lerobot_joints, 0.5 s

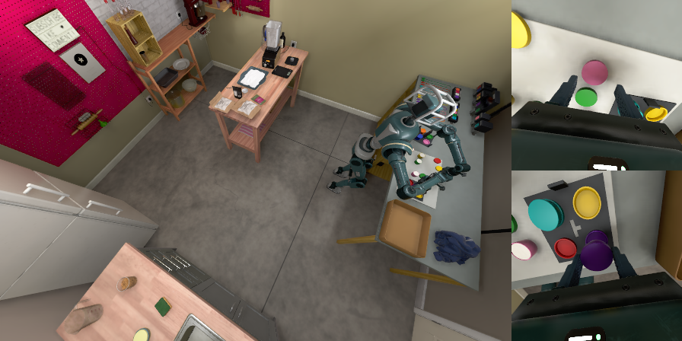R joints 93 71 -96 126 -91 87 -126, 360 -285 103, 0 0 -100, 0 -100 0, 54. L joints 91 -12 -105 48 103 -79 58, 517 -96 64, -2 -1 -100, 0 -100 1, 69. Torso joints 398. Base. Camera -513 -1286 1476, -23 35 -91, 87 48 -4
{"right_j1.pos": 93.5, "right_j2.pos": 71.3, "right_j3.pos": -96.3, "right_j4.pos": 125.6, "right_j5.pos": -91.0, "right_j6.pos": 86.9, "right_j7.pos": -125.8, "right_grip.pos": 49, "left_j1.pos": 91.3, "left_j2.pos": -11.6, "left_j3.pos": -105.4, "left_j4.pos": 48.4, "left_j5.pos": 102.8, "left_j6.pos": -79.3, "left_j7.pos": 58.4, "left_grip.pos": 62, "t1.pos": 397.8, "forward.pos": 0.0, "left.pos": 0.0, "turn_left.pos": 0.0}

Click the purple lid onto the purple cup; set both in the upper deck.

{"right_j1.pos": 92.1, "right_j2.pos": 71.1, "right_j3.pos": -97.9, "right_j4.pos": 125.4, "right_j5.pos": -93.0, "right_j6.pos": 84.8, "right_j7.pos": -125.6, "right_grip.pos": 40, "left_j1.pos": 90.0, "left_j2.pos": -11.7, "left_j3.pos": -105.9, "left_j4.pos": 46.9, "left_j5.pos": 102.1, "left_j6.pos": -78.4, "left_j7.pos": 57.3, "left_grip.pos": 62, "t1.pos": 398.1, "forward.pos": -0.1, "left.pos": -0.1, "turn_left.pos": 0.0}
